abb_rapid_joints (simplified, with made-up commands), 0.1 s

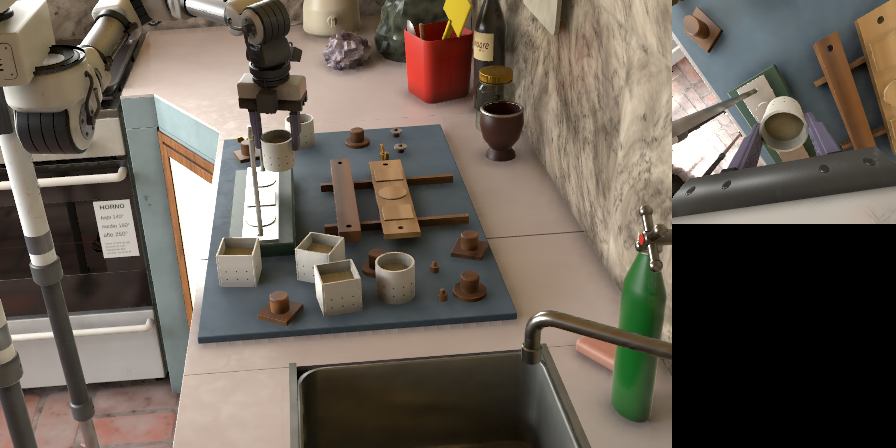R joints -79 106 77 128 -107 -94 55, 592 94 123, 0 9 -100, 96 -26 -2, 57. Torso joints 672. Base. Camera 641 -1421 767, 3 88 -48, 100 -6 -6
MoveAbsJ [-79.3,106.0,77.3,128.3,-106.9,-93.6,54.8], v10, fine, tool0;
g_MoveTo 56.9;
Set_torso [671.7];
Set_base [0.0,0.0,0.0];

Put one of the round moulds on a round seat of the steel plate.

MoveAbsJ [-83.2,105.4,77.0,134.0,-106.7,-92.8,53.2], v300, fine, tool0;
g_MoveTo 48.6;
Set_base [-0.1,0.0,0.0];
